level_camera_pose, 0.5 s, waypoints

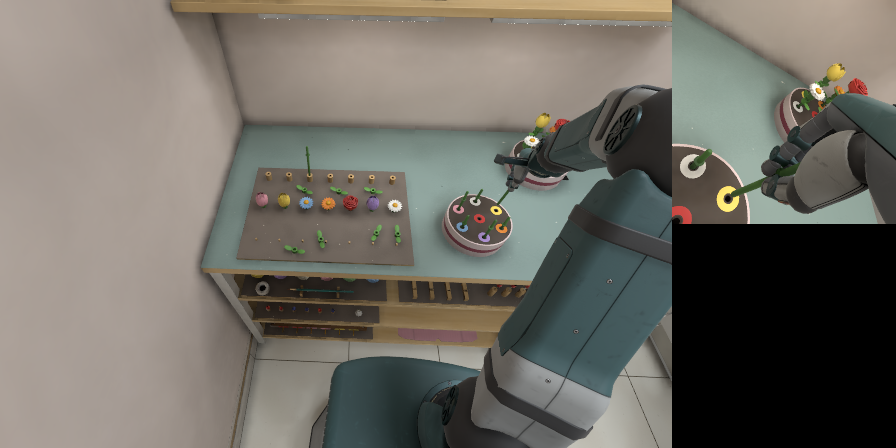R 441 616 548, 0 100 0, 46 0 89, 0, tips 15 38 124, 24 52 126, 6 54 125. Camera 790, 0 82 57, 100 0 0
R610654387500600500546500589000t500500500i500500500m500500500

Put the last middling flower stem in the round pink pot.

R612659387500600500547500588000t500502500m500499500
